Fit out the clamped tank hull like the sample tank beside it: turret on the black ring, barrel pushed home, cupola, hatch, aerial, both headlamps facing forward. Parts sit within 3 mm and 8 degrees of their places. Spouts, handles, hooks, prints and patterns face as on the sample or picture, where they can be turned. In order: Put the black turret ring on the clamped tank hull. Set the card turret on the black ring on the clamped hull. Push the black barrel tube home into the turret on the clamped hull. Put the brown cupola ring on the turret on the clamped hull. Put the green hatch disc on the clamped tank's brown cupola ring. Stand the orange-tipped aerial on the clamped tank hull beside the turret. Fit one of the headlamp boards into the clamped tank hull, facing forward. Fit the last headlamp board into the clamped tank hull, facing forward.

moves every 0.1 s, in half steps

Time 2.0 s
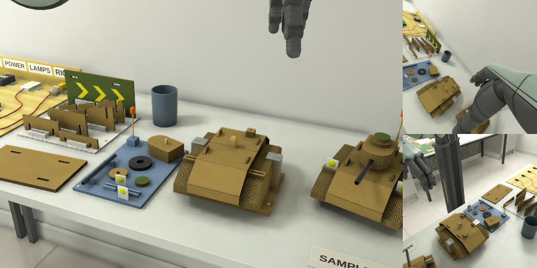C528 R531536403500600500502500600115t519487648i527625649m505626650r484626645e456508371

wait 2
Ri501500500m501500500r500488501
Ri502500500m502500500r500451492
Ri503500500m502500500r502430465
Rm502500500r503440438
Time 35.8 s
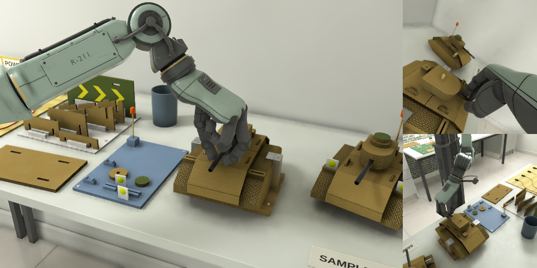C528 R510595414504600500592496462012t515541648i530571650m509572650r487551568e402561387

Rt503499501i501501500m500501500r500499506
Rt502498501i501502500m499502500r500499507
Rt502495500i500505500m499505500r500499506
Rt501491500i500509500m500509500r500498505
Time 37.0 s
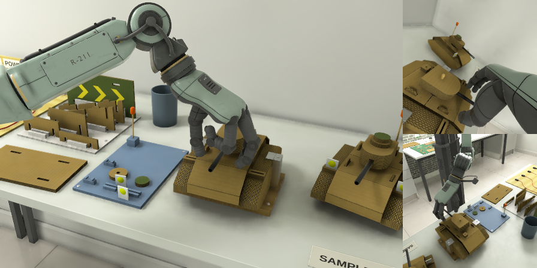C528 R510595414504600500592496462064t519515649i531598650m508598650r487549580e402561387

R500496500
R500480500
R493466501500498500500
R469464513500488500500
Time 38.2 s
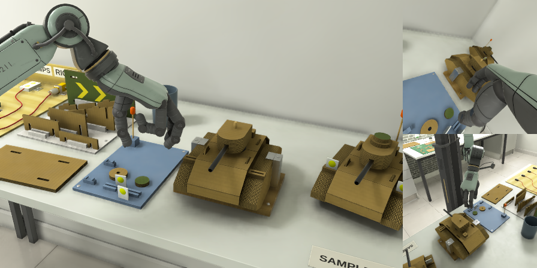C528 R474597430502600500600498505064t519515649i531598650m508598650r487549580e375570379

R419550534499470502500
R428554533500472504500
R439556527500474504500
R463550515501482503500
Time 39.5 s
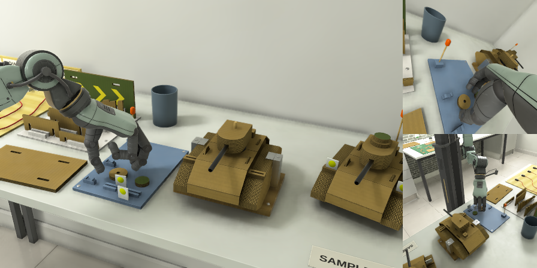C528 R455618438500600500595500531054t519520649i531594650m508594650r487549580e362571370

R498518499t500504500i500494500m500495500
R500512500i500494500m500495500
Rt500504500i500494500m500495500
Rt500504500i500494500m500495500
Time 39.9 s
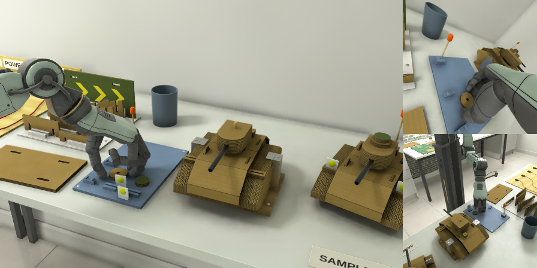C528 R455621438500600500595500531044t519524649i531587650m508587650r487549580e362571370

Rt500505500i500493500m500495500
Rt500505500i500493500m500495500
Rt500505500i500493500m500495500
R500498500t500500499i500499500m500495500
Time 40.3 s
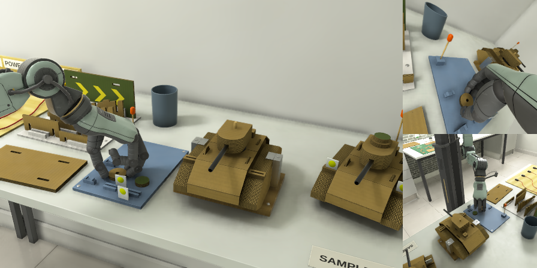C528 R455621438500600500595500531034t519527649i531580651m508581650r487549580e362571370

R500486500i500499499m500495500
R504468500500502500500t501506499i499495499m500499499
R522450498500508500500t501509499i499494499r500500497
R544438498500514500500r500500496
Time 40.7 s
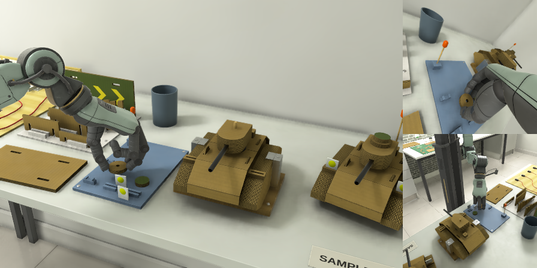C528 R457614437500600500596500528033t519527649i531579651m508580650r487549579e363571371

R561436499500516500500t500507500
R570438498499518502500m500498500r500501497
R577440497497520501500t501506499
R580444496498518499500
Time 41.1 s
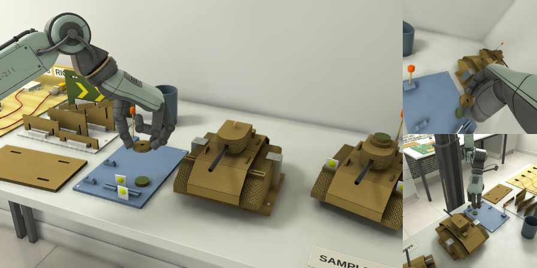C528 R472600437500600500599500514033t518527649i531579651m508580650r487549575e377569380

R580446496500518500500
R581448496500518500500
R584450495499520497500
R584454495499520497500
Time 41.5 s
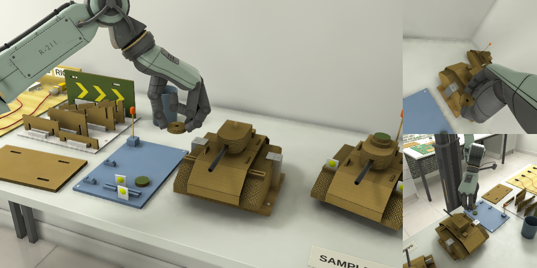C528 R489590436499600500600501502033t519527649i531579651m508580650r487550574e393564389

R586456496500518500500
R586460496500518500500
R583470497499518497500
R577480497499516497500
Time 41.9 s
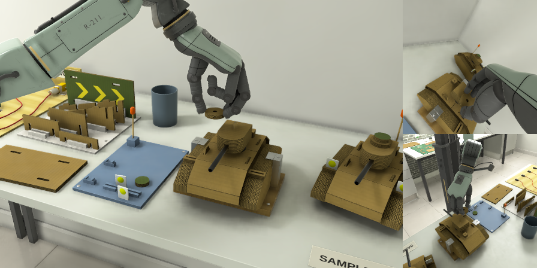C528 R510580435499600500599501485033t519527649i531579651m508580650r487550574e410555396

R553500498501512498500
R527518498501506498500
R509516499
hold
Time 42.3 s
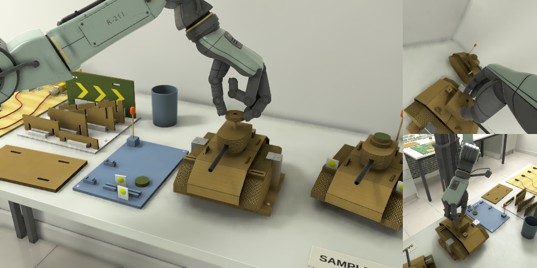C528 R518582434499600500598500480033t519527649i531579651m508580650r487550574e416551398

hold
hold
R500508500502500501500
R502516501506502502500
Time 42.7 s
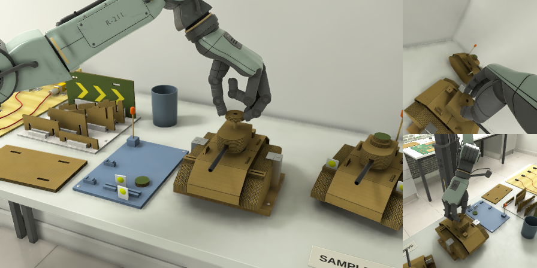C528 R518582435500600500598500480033t519527649i531579651m508580650r487550574e415551398

R502518501
R500516500
R498514499
R498514499
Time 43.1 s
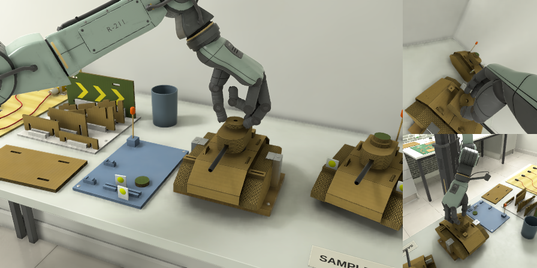C528 R519586435499600502598501479033t519527649i531579651m508580650r487550574e415551397

R498512499
R498510499
R500506500
hold
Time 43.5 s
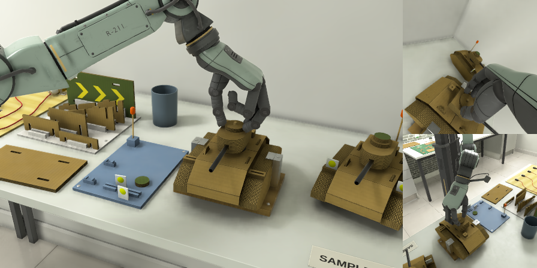C528 R518588435499600502598501479033t519527649i531579651m508580650r487550574e414552397

hold
Rt501503500i500498500m500499500
Rt500500501i500500501m500499500
Rt500499500i500501500m500501500
hold
Rt500499499i500502499m500502500
Rm500502500
Rt500495500i500506500m500506500
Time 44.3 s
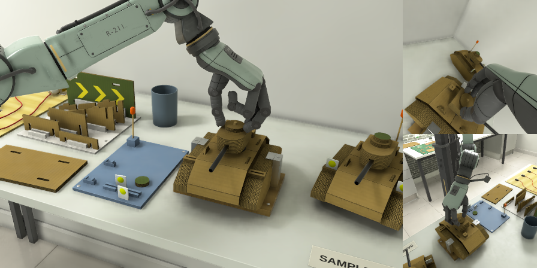C528 R518588435499600502598501479037t518525649i531581650m508581650r487550574e414552397

Rt501493500i499513500m500511500r500499503
Rt501495500i499514499m500512500r500499504
R500500500t501499500i499511499m500510500r500499504
Rt500502500i500501500m500501500r500500503
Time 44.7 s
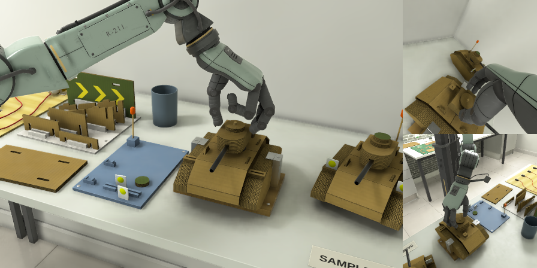C528 R518588435499600502598501479056t519520649i530596650m508594650r487548578e414552397

Ri501496500m500497500
R500490500
R500476500
R486464498
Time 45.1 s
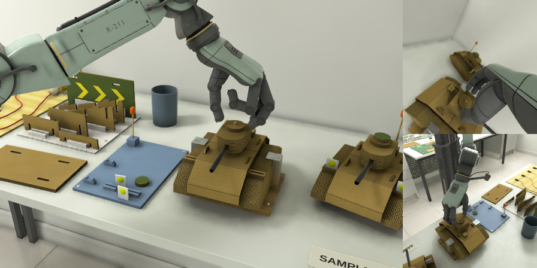C528 R518585435499600503598501479050t519521649i531591650m508591650r487549580e415551397

R462458498
R437474496
R418504495498498499500
R410532493
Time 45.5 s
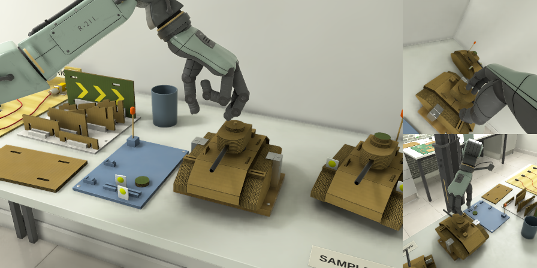C528 R503582434500600502598500480050t519521649i531591650m508591650r487549580e406557395

R412544492497500501500
R417552492
R421558494
R424560495
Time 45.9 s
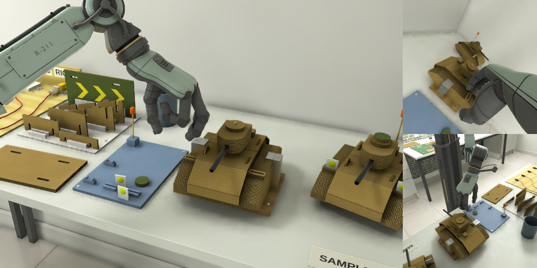C528 R487592432500600501598500480050t519521649i531591650m508591650r487549580e390565388

R426564496
R432566496497500501500
R441568496
R460562497
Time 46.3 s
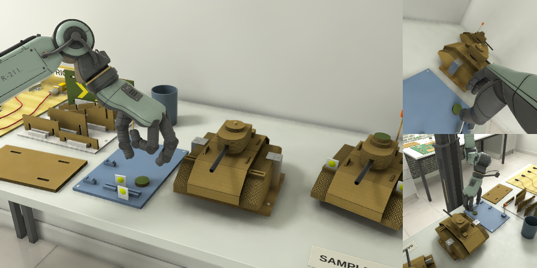C528 R471608431500600500598500480050t519521649i531591650m508591650r487549580e376569381

R479546498
R494528500
R498512499500500500500
hold
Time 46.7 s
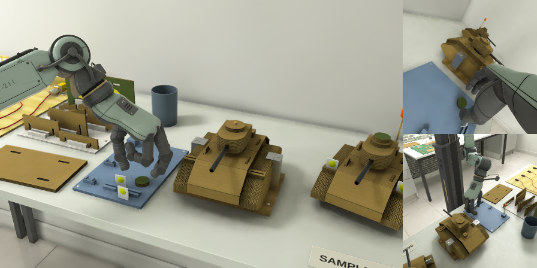C528 R469613431500600500598500480050t519521649i531591650m508591650r487549580e373570379

hold
R500500500
R500502500t500502500i500499500m500498500
R500512500t500505500i500496500m500495500
R500524500m500495500
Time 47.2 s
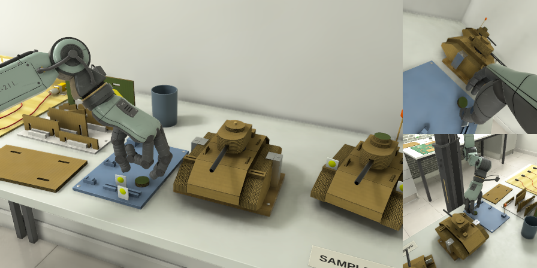C528 R469615431500600500598500480045t519524649i531589650m508587650r487549580e373570379

R500528500t500505500i500495500m500495500
R500526500t500501500i499500500m500499500
R500520500t500504499i500499500m500498499r500500498
R500512500t500501500i500499500m500499500r500499500
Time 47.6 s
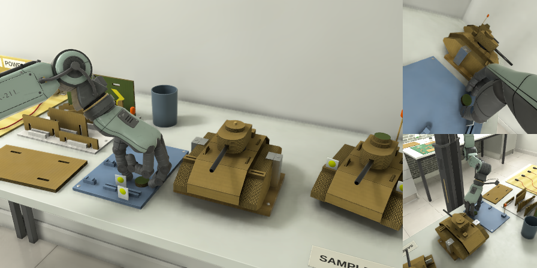C528 R469621431500600500598500480038t520528649i531586650m508584649r487549579e372570378

R500506500t500501500i500499500
Rt500503500i500499500m500499500r500500499
Ri500499500m500498500r500500497
Rt500499500i500498500m500501500r500500501
Rt500501500i500499500m500499500r500500502
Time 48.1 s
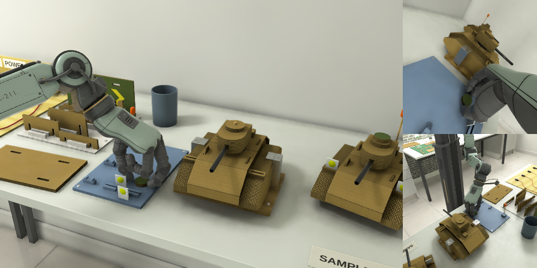C528 R469621431500600500598500480035t519529649i531584650m508583650r487548577e372570378

R500500500t500505500i500496500m500496500
Rt500505500i500496500
Rt500505500i500496500m500495500
Rt500504500i500496500m500495500
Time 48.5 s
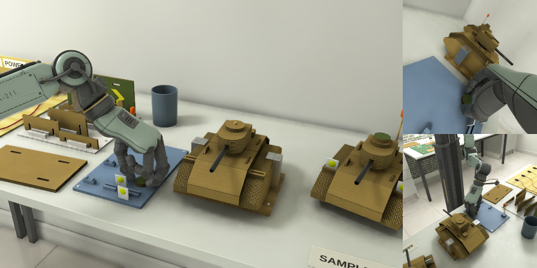C528 R469621431500600500598500480027t519533649i531580650m508579650r487548580e372570378

Rt500504500i500496500
R500498500t500501500i500496500m500499500
R501484498500498500500i500501500
R504464500500494500500t500504499i500499500m500498499r500500498
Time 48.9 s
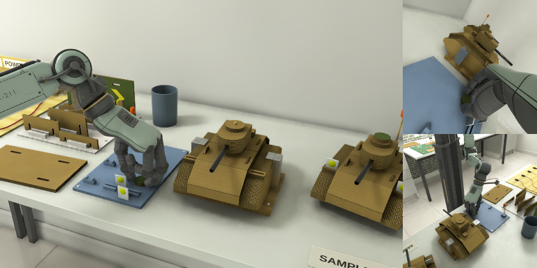C528 R469619431500600500598500480024t520534649i531577650m508577650r487548580e372570378

R516442502500484500500r500500497
R530426501500472500500t500505499r500500496
R546422504500466500500i500498499m500497499r500500497
R559426504500466500500r500501497
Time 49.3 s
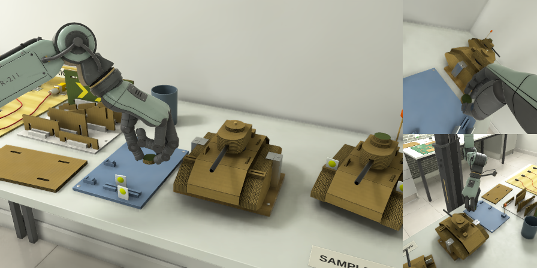C528 R476604431500600500600500499022t520535649i531578650m508576650r487548576e377569380

R567430506500464500500
R571436505500464500500r500501498
R576440505500464500500
R578444506500464500500
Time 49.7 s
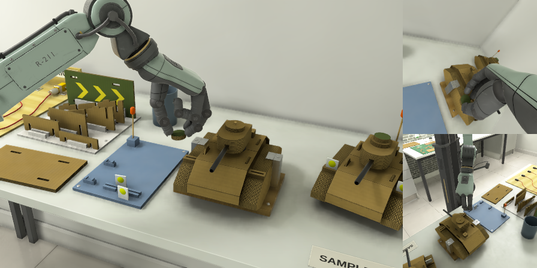C528 R491590433500600500596500527019t520537648i531577649m508574649r487549573e393565385

R582448505501466498500m500499500
R584454506501466498500
R584466506500466500500t500501501i500499501m500499501r500499507
R578480506500468500500t500502501i500497501m500497501
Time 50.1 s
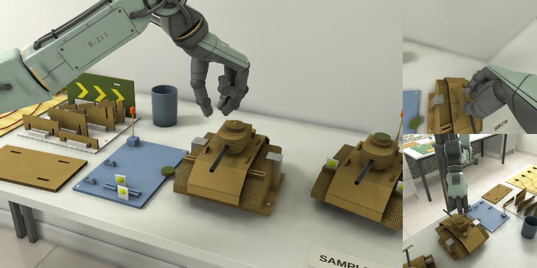C528 R508580434500600500587500549017t520539648i531576649m508573649r487549573e413555388

R555500503501478498500t500503501m500496501
R527518502503488499500t500505500i500494500m500495500
R506518502503494499500t500506500i500494500m500495500
Rt500506500i500494500m500494500
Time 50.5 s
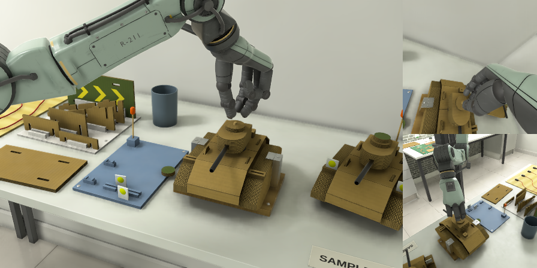C528 R518581435499600500579501562008t520543649i531572650m508569650r487548580e420551388

R498502499t500505500i500494500m500495500
Rt500505500i500494500m500496500
R500500500500500500500t500501499i500499499m500499499
R493498501500496500500t500497500i500504500m500504500
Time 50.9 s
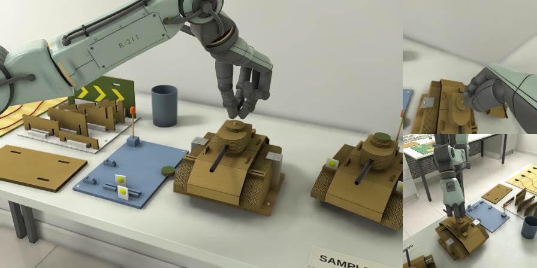C528 R518582435500600500578500562000t520549649i531564650m508563650r487548580e419551387

R481496503500490500500t499488500i500511500m500513500
R467498506500482500500t499482500i500517500m500519500
R454500507503474499500t500483500m500516500
R447504509503470499500i500509500
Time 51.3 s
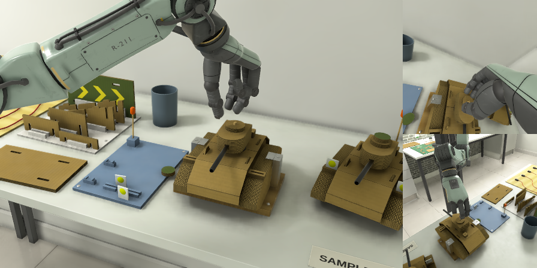C528 R511581436501600501569499572028t519533649i531580650m508580650r487548580e416553386

R444506510502468501500
R443510512502466501500t500499500
R445518512502466501500
R448524511502466501500
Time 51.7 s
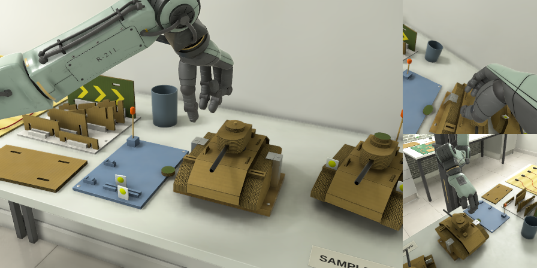C528 R499584438501600502549497587036t520529649i531583650m508584650r487548580e411557384

R451530510502466501500
R456536508504466502500
R460542508504466502500
R465548505502466501500
